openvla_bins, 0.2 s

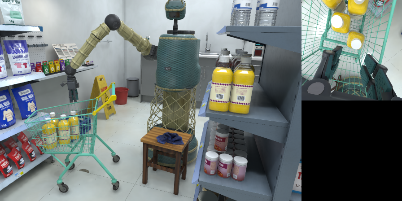R -610 -11 1701, 1 96 29, -12 -29 95, 55. Base. Camera 1195, 2 -96 -29

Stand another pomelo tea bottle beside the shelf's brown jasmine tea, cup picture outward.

121 154 139 128 125 131 125 128 128 128
